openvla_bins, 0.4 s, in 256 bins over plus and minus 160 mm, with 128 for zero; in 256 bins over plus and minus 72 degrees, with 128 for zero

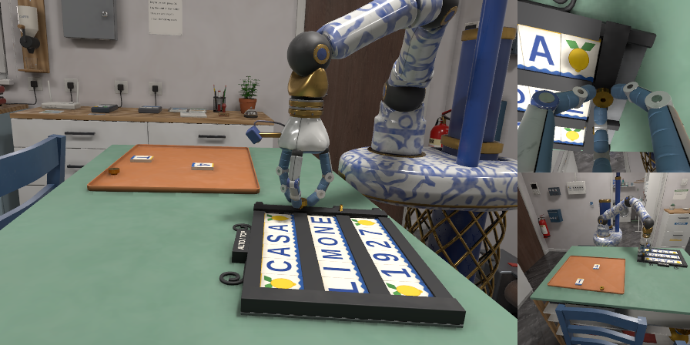R 75 46 732, -4 97 24, 35 -22 91, 23, tips 0 -19 145, 17 9 146, -19 5 146. Base. Camera 259, 4 -97 -24

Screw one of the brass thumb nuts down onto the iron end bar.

128 127 128 131 59 111 50 128 125 128 129 129 128 127 130 128 128 128 128
